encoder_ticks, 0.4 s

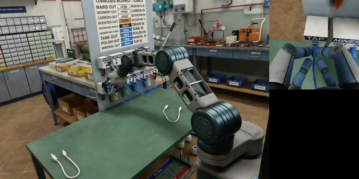R joints -76 91 42 63 -16 32 129, 755 61 159, 69 4 -72, -46 -74 -49, 20, tips 0 -19 157, 19 0 158, 0 20 157, -20 0 157. Torso joints 579. Base. Camera -109 712 538, 67 -66 -34, -72 -69 -8
1188,3086,2523,2760,1869,2414,3521,20,0,-19,157,19,0,158,0,20,157,-20,0,157,579,0,0,2048

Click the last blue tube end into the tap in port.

1134,3111,2526,2793,1938,2343,3539,20,0,-20,158,19,0,157,0,20,157,-19,0,157,579,0,0,2048
